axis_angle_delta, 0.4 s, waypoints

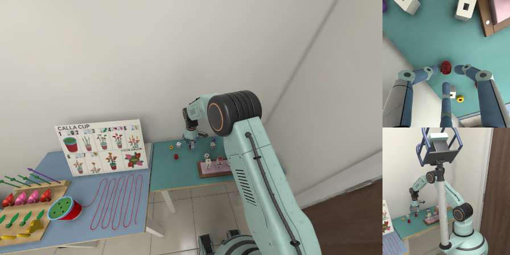R 550 132 853, 0 0 -100, -52 86 0, 38, tips 0 -27 146, 23 14 147, -24 14 147. Base. Camera 53 199 1523, 69 -9 -72, -13 -99 0

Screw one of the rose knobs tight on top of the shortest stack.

position: 0.0 -0.2 -2.2; gripper: 3.9; thumb: 0.0 0.0 0.0; index: 0.0 0.0 0.0; middle: 0.0 0.0 0.0
base: 0.0 0.0 0.0
